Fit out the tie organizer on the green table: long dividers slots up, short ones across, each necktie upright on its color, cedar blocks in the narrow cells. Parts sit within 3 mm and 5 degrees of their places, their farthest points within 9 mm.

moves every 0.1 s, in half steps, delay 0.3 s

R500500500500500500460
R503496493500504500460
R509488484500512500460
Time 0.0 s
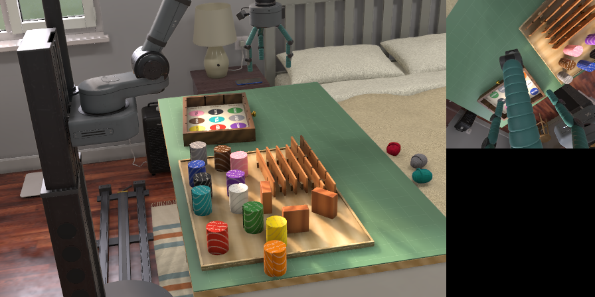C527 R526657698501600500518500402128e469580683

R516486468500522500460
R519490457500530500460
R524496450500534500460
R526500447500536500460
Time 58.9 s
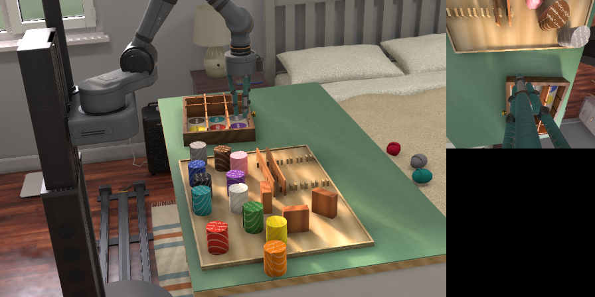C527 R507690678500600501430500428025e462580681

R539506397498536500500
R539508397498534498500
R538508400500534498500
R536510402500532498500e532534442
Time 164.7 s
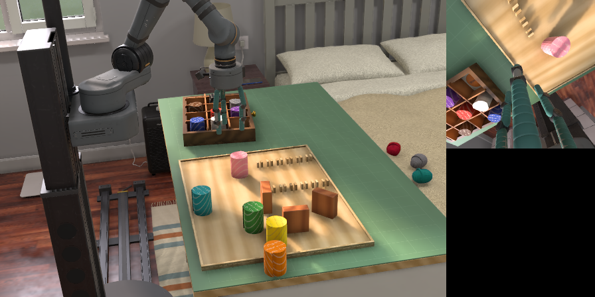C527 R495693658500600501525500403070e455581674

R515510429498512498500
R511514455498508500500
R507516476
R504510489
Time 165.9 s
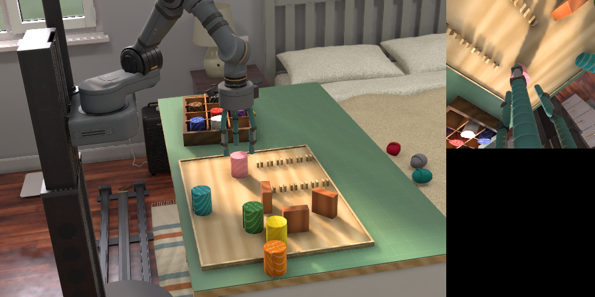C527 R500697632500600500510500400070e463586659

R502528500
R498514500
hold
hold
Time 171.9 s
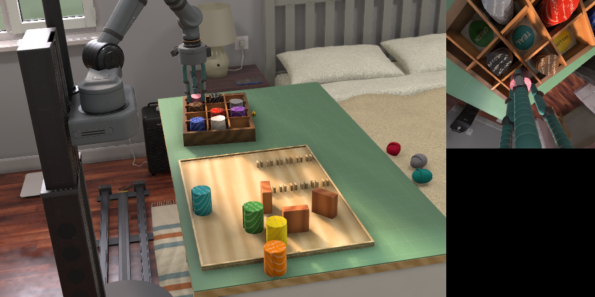C527 R463703759501600502509502400049e430589730

hold
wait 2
R500476500
R502456498500500500510
R506458480
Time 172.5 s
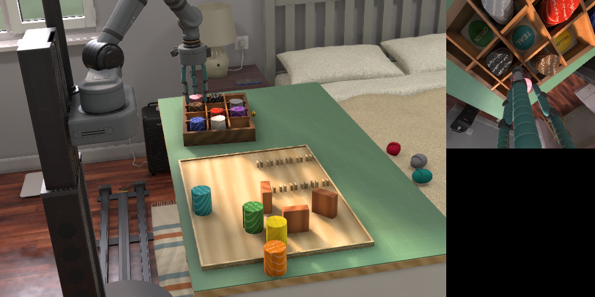C527 R463703759501600502509502400059e430589730

R509470457
R515482429e495482458
R521490408
R521494399
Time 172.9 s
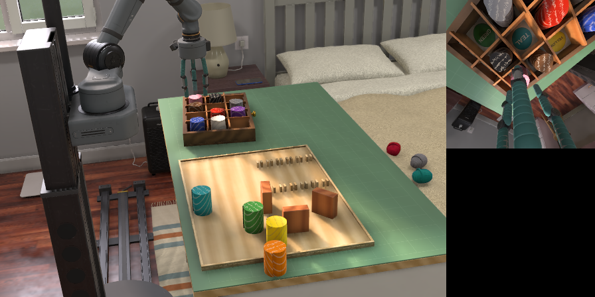C527 R464696756501600502509502400069e428584724

R525496396
R524498395
R522498395
R522498395
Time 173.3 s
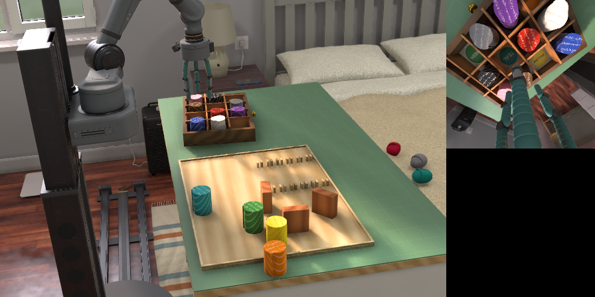C527 R468693736501600502509502400069e429579713

R524498395
R524498395
R525498396
R525498396
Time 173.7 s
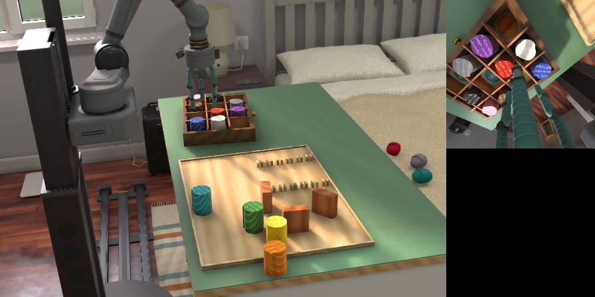C527 R474693713501600502509502400069e432577702

R524498395
R522500395e525508456
R522500395
R525500396
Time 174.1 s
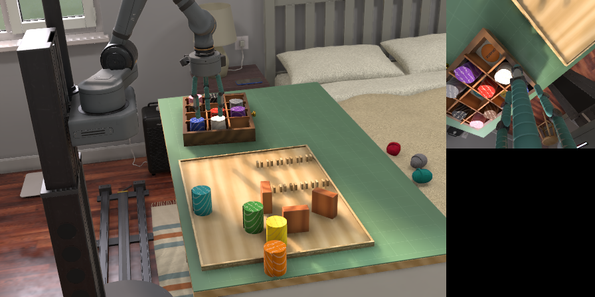C527 R479692689501600502509502400069e438576692

R527500396498500500500
R526500394
R522500395
R522500395
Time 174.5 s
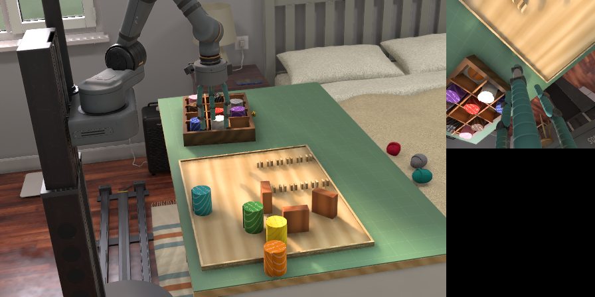C527 R484692666501600502509501400069e445578680

R525502396
R526502394
R524500395
R525500396
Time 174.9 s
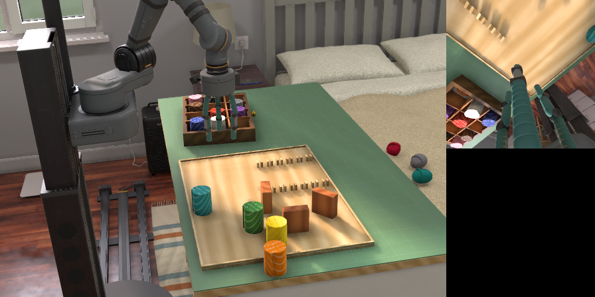C527 R489692643500600501509501400069e453580666

R525502396
R524502395
R524502395
R524502395
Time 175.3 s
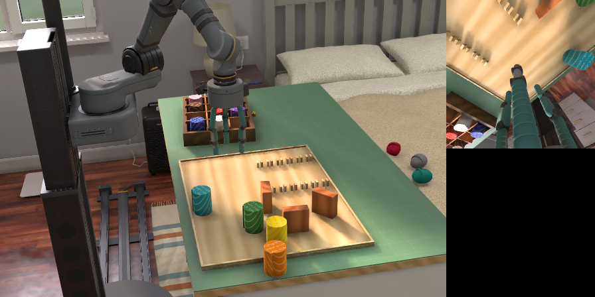C527 R494692619500600501509501400069e461585651

R524504395e523536427
R524504395e523540426
R524504395
R525506396498500498500
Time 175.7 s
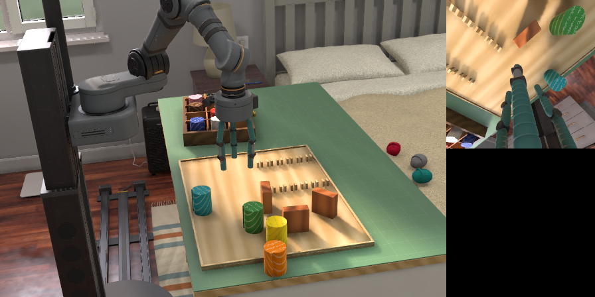C527 R499693596500600501509501400069e467592634

R522508401
R520506414
R517506429
R512512452
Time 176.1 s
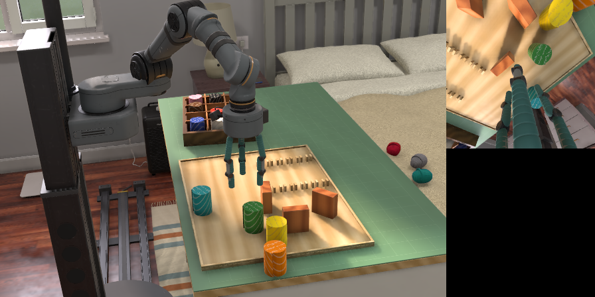C527 R504694573499600501509501400069e473601615

R507514474
R504508489
hold
R500500500
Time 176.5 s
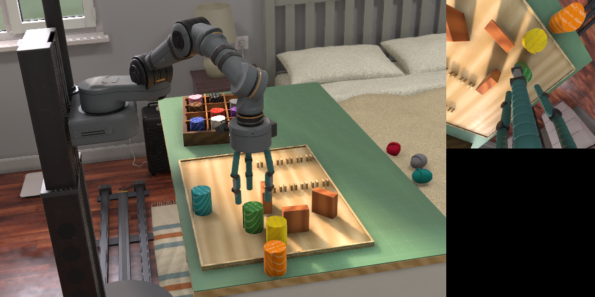C527 R507696559499600501509501400069e475607605

hold
hold
R502516500
R502532498
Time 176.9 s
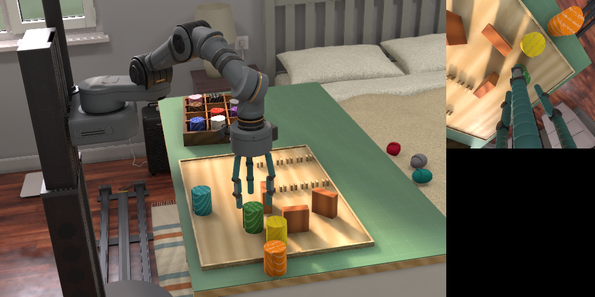C527 R507697559500600500509500400069e475607605

R502536498
R500528500
R500514502
hold
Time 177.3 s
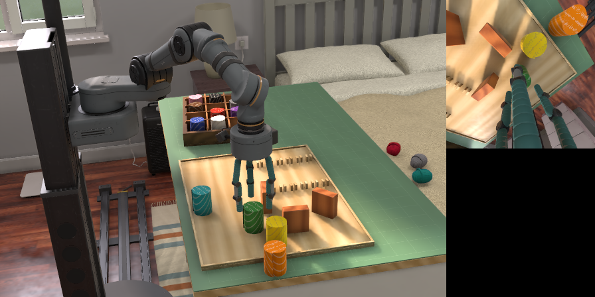C527 R507701558500600500509500400069e475610604

hold
R500502498500500500472
hold
R500500500
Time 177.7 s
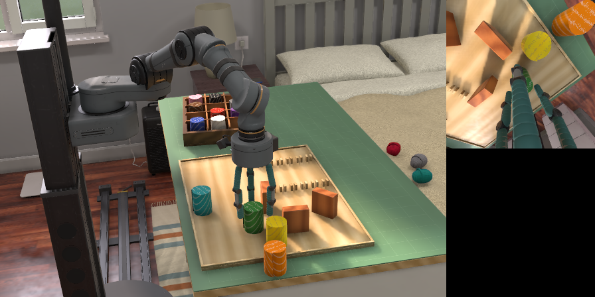C527 R508704558500600500509500400069e476610604

hold
hold
hold
hold
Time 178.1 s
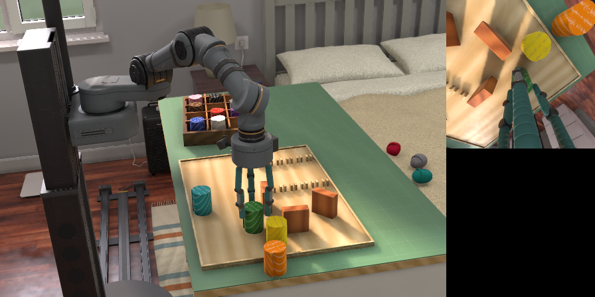C527 R508704558500600500510500400049e476611604

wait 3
R500474500
R500446502
R502426508
R500424520
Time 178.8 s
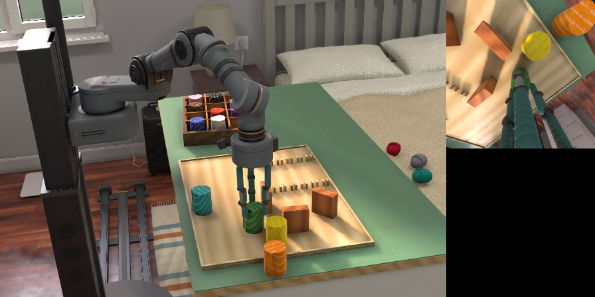C527 R507704558500600500509500400041e475609605

R498432549
R497446580e487454574
R495460601
R495470608
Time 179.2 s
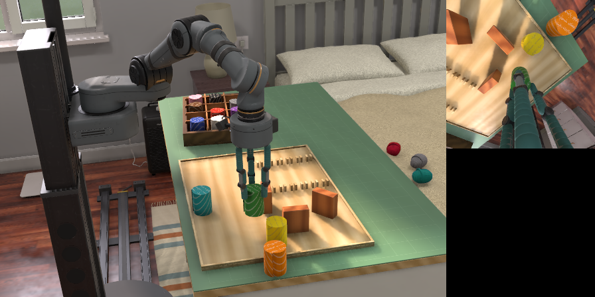C527 R507688561500600500509500400041e473600611

R494476608
R493480608
R493484612
R494486614
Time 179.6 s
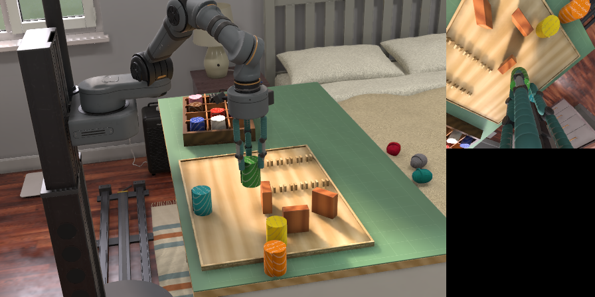C527 R507680583501600499510499400041e469590630

R493488612
R495488610
R495490610
R495492610
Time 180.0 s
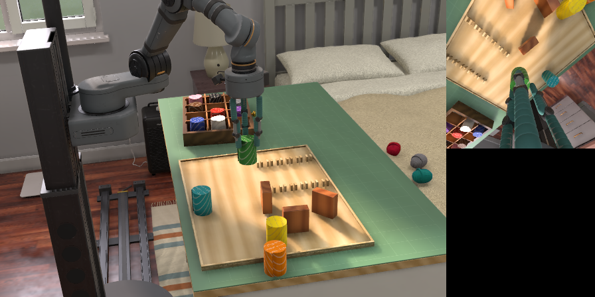C527 R506676608501600499509499400041e464583649

R493494612
R493494612
R495494610
R495494610
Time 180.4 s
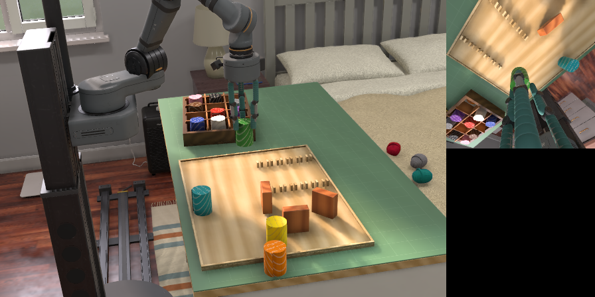C527 R505674632501600500509500400041e457578665

R493496610
R493498610e477502556
R495498610
R495500610
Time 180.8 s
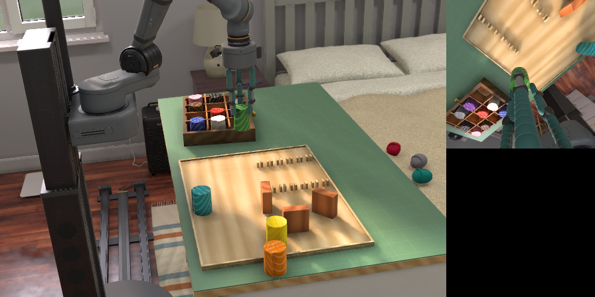C527 R504673657501600500509500400041e451576678

R495500610
R495502610
R495502610
R495502610
